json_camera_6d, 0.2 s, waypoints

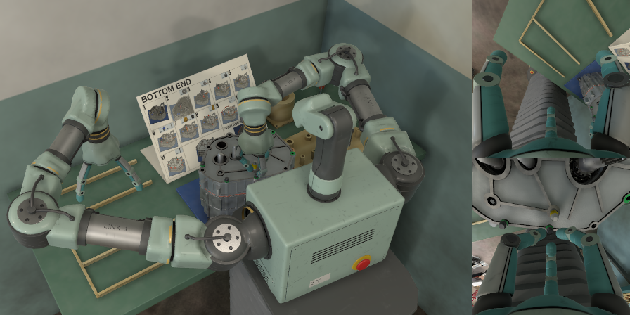R 58 29 1502, 6 69 72, 98 8 -16, 20, tips 0 -18 147, 16 9 146, -15 9 146. L -319 55 1342, 0 71 71, -24 -69 69, 142, tips 0 82 146, 71 -41 147, -71 -41 147. Base. Camera 1295, 0 -71 -70
{"right": {"position": [0.058, 0.029, 1.502], "rotation": [0.174, -0.715, 0.678, 0.983, 0.083, -0.165], "gripper": 0.020, "thumb": [0.000, -0.018, 0.147], "index": [0.016, 0.009, 0.146], "middle": [-0.015, 0.009, 0.146]}, "left": {"position": [-0.319, 0.055, 1.342], "rotation": [-0.970, 0.170, -0.172, -0.242, -0.686, 0.687], "gripper": 0.142, "thumb": [0.000, 0.082, 0.146], "index": [0.071, -0.041, 0.147], "middle": [-0.071, -0.041, 0.147]}, "base": [0.000, 0.000, 0.000]}

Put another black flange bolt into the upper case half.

{"right": {"position": [0.074, 0.006, 1.500], "rotation": [0.175, -0.715, 0.677, 0.983, 0.084, -0.165], "gripper": 0.020, "thumb": [0.000, -0.018, 0.147], "index": [0.016, 0.009, 0.146], "middle": [-0.016, 0.009, 0.147]}, "left": {"position": [-0.320, 0.055, 1.342], "rotation": [-0.970, 0.170, -0.172, -0.242, -0.686, 0.687], "gripper": 0.142, "thumb": [0.000, 0.082, 0.147], "index": [0.071, -0.041, 0.147], "middle": [-0.071, -0.041, 0.147]}, "base": [0.000, 0.000, 0.000]}
